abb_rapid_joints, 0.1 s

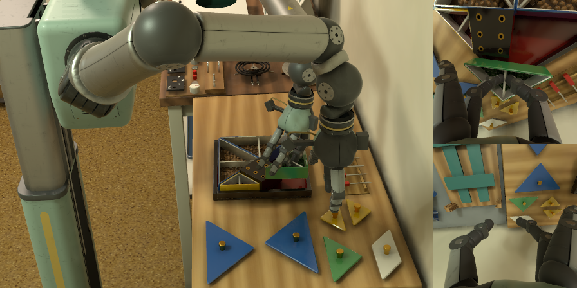R joints -34 134 29 103 -68 31 43, 513 -386 254, 0 0 -100, 0 100 0, 40, tips 0 -30 145, 23 100 131, 0 28 146, -23 100 131. L joints 99 9 -110 91 -65 16 36, 485 -28 87, -12 -11 -99, 72 67 -17, 0, tips 0 9 144, 23 -92 138, 0 -7 146, -23 -101 130. Torso joints 771. Camera 306 -1386 1036, 0 84 -55, 100 -3 -4
T_ROB_R: MoveAbsJ [-34.1,134.4,29.2,102.8,-67.6,31.3,43.3], vmax, fine, tool0;
T_ROB_R: g_MoveTo 40.0;
T_ROB_R: Set_thumb [0.0,-29.9,145.1];
T_ROB_R: Set_index [23.0,100.2,131.3];
T_ROB_R: Set_middle [0.0,27.7,146.5];
T_ROB_R: Set_ring [-23.0,100.2,131.3];
T_ROB_L: MoveAbsJ [99.1,9.2,-110.0,91.3,-65.5,16.2,36.1], vmax, fine, tool0;
T_ROB_L: g_MoveTo 0.0;
T_ROB_L: Set_thumb [0.0,9.0,144.4];
T_ROB_L: Set_index [23.0,-92.3,137.7];
T_ROB_L: Set_middle [0.0,-6.8,146.2];
T_ROB_L: Set_ring [-23.0,-101.3,130.3];
Set_torso [770.8];

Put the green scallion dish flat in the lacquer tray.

T_ROB_R: g_MoveTo 39.8;
T_ROB_R: Set_thumb [0.0,-29.9,145.2];
T_ROB_R: Set_index [23.0,104.1,127.5];
T_ROB_R: Set_middle [0.0,27.6,146.5];
T_ROB_R: Set_ring [-23.0,104.1,127.5];
T_ROB_L: MoveAbsJ [98.9,9.7,-110.2,91.9,-65.1,15.5,35.9], vmax, fine, tool0;
T_ROB_L: g_MoveTo 0.1;
T_ROB_L: Set_thumb [0.0,-4.8,137.5];
T_ROB_L: Set_index [23.0,-96.8,133.7];
T_ROB_L: Set_middle [0.0,15.1,134.2];
T_ROB_L: Set_ring [-23.0,-101.2,130.4];
